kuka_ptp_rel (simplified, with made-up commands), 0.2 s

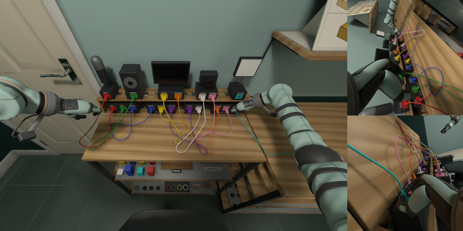R joints 50 41 -9 50 111 -96 -82, 620 -335 856, 43 4 -90, -9 100 0, 1, tips 17 29 90, 15 48 92, 6 37 53. L joints 103 106 -101 130 104 -36 -23, 440 293 1027, 40 17 -90, -37 93 1, 10, tips 14 -23 90, 15 -56 91, 6 -37 62. Torso joints 244. Base. Head 0 41. Camera 142 0 1367, 66 0 -75, 0 -100 0

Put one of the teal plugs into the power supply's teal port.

R: PTP_REL {A1 0.05, A2 0.07, A3 0.03, A4 -0.10, A5 0.26, A6 -0.34, A7 -0.13}
R: GRIP(2.1)
R: SET_thumb({thumb_x 0.3, thumb_y -3.2, thumb_z 1.6})
R: SET_index({index_x -0.5, index_y 3.5, index_z 1.5})
L: GRIP(10.7)
